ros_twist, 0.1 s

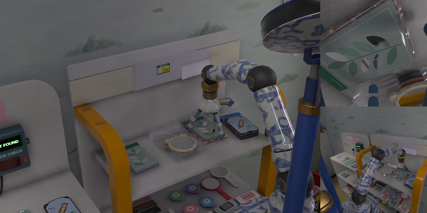R 586 -73 36, 0 -1 -100, -50 87 -1, 142, tips 0 -81 146, 71 41 147, -71 40 147. Base. Camera -607 900 950, 75 -46 -47, -53 -85 -2

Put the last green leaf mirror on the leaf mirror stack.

twist: {linear: {x: -0.002, y: -0.001, z: -0.016}, angular: {x: 0.00, y: 0.00, z: -0.06}}
gripper: {position: 0.125}
thumb: {thumb_x: 0.000, thumb_y: 0.039, thumb_z: 0.001}
index: {index_x: -0.039, index_y: -0.024, index_z: 0.001}
middle: {middle_x: 0.029, middle_y: -0.014, middle_z: 0.002}
cmd_vel: {linear: {x: 0.000, y: 0.000}, angular: {z: 0.00}}
